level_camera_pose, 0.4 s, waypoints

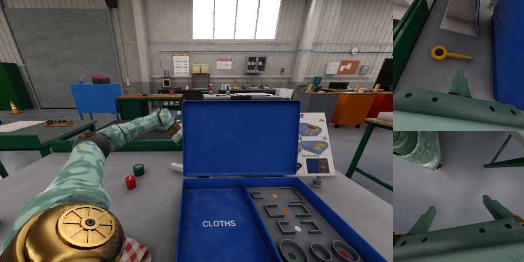R 389 281 -227, 1 100 0, 71 -1 70, 110. L -13 318 616, 68 74 1, 1 0 -100, 0. Base. Head 56 20. Camera 430, 0 35 94, 100 0 0
R597570193501600500571499570110 L497579404568574501501500400000 B500500500 E500500

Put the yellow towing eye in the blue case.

R597570193501600500572499570110 L515591405579560493490502401000
